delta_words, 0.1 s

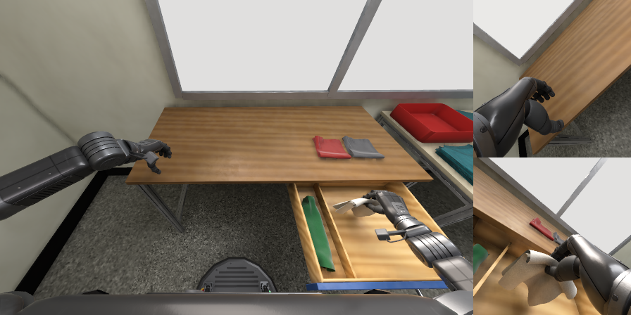R 505 574 278, 4 86 51, 8 -51 85, 0, tips 15 37 125, 21 52 126, 4 52 127, -12 48 122, -27 49 109. L -272 453 368, 2 100 8, -21 8 -97, 56, tips 15 -11 125, 21 -82 125, 4 -83 126, -13 -83 121, -27 -85 109. Base. Head 0 49. Camera 1447, 0 75 66, 100 0 0

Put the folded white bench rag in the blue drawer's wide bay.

R left 1 down 3 near 13 tipnear 1 ccw 1 close 1t503526490i499486494m501490495r500500500l499500500 L right 0 tipaway 0t500500500i500500500m500500500r500500500l500500500 B500500500
